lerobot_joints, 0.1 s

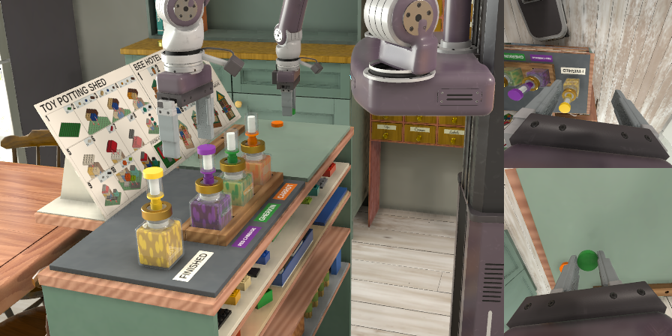R joints 47 47 41 70 -1 20 -40, 344 -497 947, 2 -3 -100, 11 99 -3, 36. L joints 30 25 20 95 0 40 -50, 414 392 1155, 1 0 -100, 34 94 0, 94. Torso joints 904. Base. Camera 120 1490 1534, 16 -92 -36, -99 -15 -4
{"right_j1.pos": 47.3, "right_j2.pos": 46.8, "right_j3.pos": 40.8, "right_j4.pos": 70.1, "right_j5.pos": -0.7, "right_j6.pos": 20.3, "right_j7.pos": -40.4, "right_grip.pos": 38, "left_j1.pos": 30.2, "left_j2.pos": 24.6, "left_j3.pos": 19.8, "left_j4.pos": 94.8, "left_j5.pos": 0.3, "left_j6.pos": 40.3, "left_j7.pos": -50.2, "left_grip.pos": 100, "t1.pos": 904.2, "forward.pos": 0.0, "left.pos": 0.0, "turn_left.pos": 0.0}

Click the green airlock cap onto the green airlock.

{"right_j1.pos": 41.6, "right_j2.pos": 37.8, "right_j3.pos": 45.3, "right_j4.pos": 79.1, "right_j5.pos": 0.1, "right_j6.pos": 15.3, "right_j7.pos": -39.5, "right_grip.pos": 26, "left_j1.pos": 30.2, "left_j2.pos": 24.5, "left_j3.pos": 19.8, "left_j4.pos": 94.9, "left_j5.pos": 0.4, "left_j6.pos": 40.3, "left_j7.pos": -50.3, "left_grip.pos": 100, "t1.pos": 904.2, "forward.pos": -0.1, "left.pos": -0.2, "turn_left.pos": 0.0}
